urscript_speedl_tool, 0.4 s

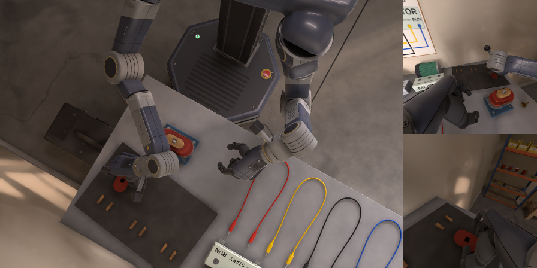R -252 1401 0, -16 91 -37, -92 0 40, 30, tips 16 16 107, 16 78 108, 6 43 74, -10 40 66, -21 39 60. L 64 1249 67, -49 82 29, 49 -2 87, 25, tips 15 -19 124, 15 -75 126, 7 -44 74, -10 -40 66, -22 -39 60. Base. Camera 1440, 0 99 10, 100 0 0

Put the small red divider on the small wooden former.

speedl(in_tool([0.004, -0.001, 0.015, -0.04, -0.02, 0.08]), a=5) # right
rq_move(175) # right
set_thumb([0.000, 0.000, 0.000]) # right
set_index([0.000, 0.000, 0.000]) # right
set_middle([0.000, 0.000, 0.000]) # right
set_ring([0.000, 0.000, 0.000]) # right
set_little([0.000, 0.000, 0.000]) # right
speedl(in_tool([-0.001, 0.001, -0.001, 0.00, 0.00, 0.00]), a=5) # left
rq_move(188) # left
set_thumb([0.000, 0.000, 0.000]) # left
set_index([0.000, 0.000, 0.000]) # left
set_middle([0.000, 0.000, 0.000]) # left
set_ring([0.000, 0.000, 0.000]) # left
set_little([0.000, 0.000, 0.000]) # left
set_base([0.000, 0.000, 0.000])
